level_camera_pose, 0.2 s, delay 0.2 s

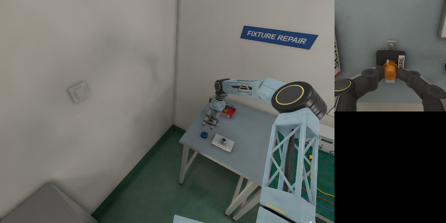R 354 780 805, 1 100 0, -59 0 -81, 16, tips 0 -21 176, 30 121 160, 0 19 178, -30 122 160. Camera 838, 0 67 74, 100 0 0
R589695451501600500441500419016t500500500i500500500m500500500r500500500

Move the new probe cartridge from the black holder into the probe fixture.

R589690451501600500441500419000t500523489i500488509m500465481r500487509
